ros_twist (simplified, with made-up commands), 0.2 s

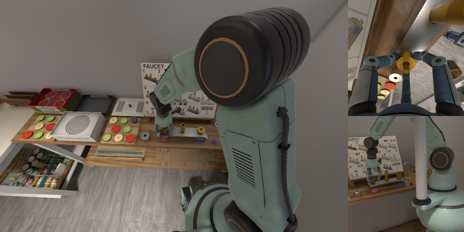R 374 215 84, -1 0 -100, -99 12 1, 34, tips 0 -24 146, 22 12 146, -22 13 146. Base. Camera 43 202 689, 56 -7 -82, -12 -99 0

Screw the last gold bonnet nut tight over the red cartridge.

twist: {linear: {x: 0.000, y: 0.000, z: 0.002}, angular: {x: -0.04, y: 0.01, z: -2.03}}
gripper: {position: 0.020}
thumb: {thumb_x: 0.000, thumb_y: 0.000, thumb_z: 0.000}
index: {index_x: 0.006, index_y: 0.005, index_z: 0.000}
middle: {middle_x: -0.006, middle_y: 0.001, middle_z: 0.002}
cmd_vel: {linear: {x: 0.000, y: 0.000}, angular: {z: 0.00}}
